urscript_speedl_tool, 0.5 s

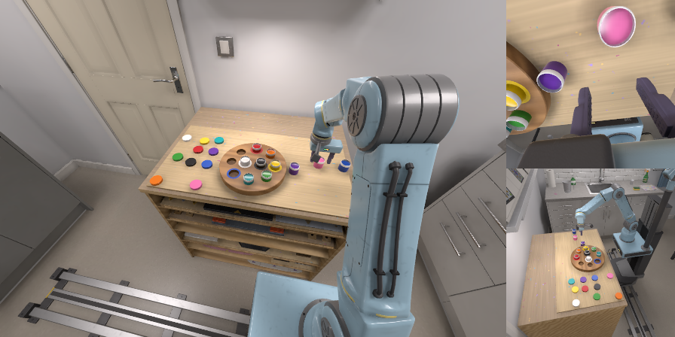R 233 487 509, 0 100 0, 99 0 -15, 51. Base. Camera 582, 0 73 69, 100 0 0

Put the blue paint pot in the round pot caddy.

speedl(in_tool([0.075, 0.198, 0.024, -0.01, 0.01, -0.08]), a=5)
rq_move(73)
set_base([0.000, 0.000, 0.000])
